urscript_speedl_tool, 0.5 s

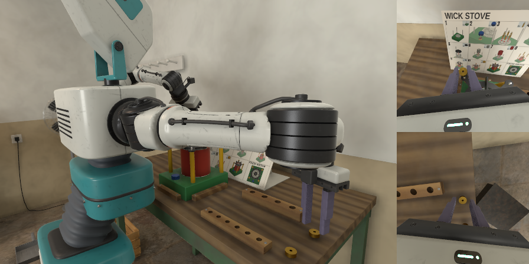R 297 360 556, 0 100 0, 42 0 -91, 42. L -5 169 1035, 36 78 51, 82 0 -58, 26. Base. Camera 398, -1 18 98, 100 3 0

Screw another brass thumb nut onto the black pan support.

speedl(in_tool([-0.001, 0.000, 0.041, 0.00, 0.00, 0.00]), a=5) # right
rq_move(170) # right
speedl(in_tool([-0.033, 0.000, 0.013, 0.00, 0.00, 0.00]), a=5) # left
rq_move(254) # left
set_base([0.000, 0.000, 0.000])
